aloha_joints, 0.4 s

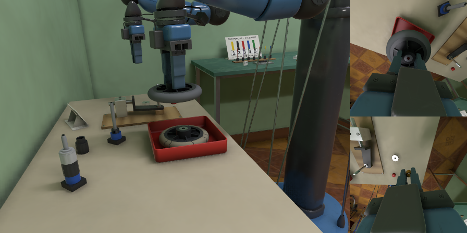R joints 15 9 100 0 -109 -15, 470 -321 163, 0 0 -100, 0 -100 0, 15. L joints -15 16 91 0 -107 15, 513 104 164, 0 0 -100, 0 -100 0, 36. Torso joints 785. Base. Camera 754 642 298, -38 -86 -35, -90 42 -6
[-0.254, 0.273, 1.596, -0.004, -1.871, 0.253, 0.39, 0.265, 0.154, 1.754, 0.001, -1.908, -0.264, 0.15, 0.785, 0.000, 0.000, 0.000]

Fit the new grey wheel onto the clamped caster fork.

[-0.463, 0.321, 1.529, 0.000, -1.850, 0.463, 0.00, 0.266, 0.153, 1.755, 0.002, -1.908, -0.264, 0.00, 0.786, 0.000, 0.000, 0.000]
